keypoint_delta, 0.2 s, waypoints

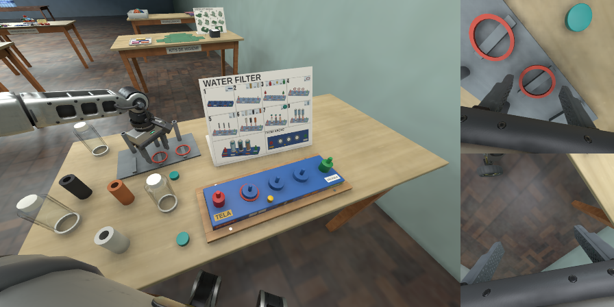R 491 235 89, 0 100 1, 17 -1 99, 110. L -268 423 413, 0 100 0, -50 0 -87, 72. Base. Head 15 46. Camera 463, 0 72 70, 100 0 0

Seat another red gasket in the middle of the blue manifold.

R500500500 L500511499500500501500499501 E500500
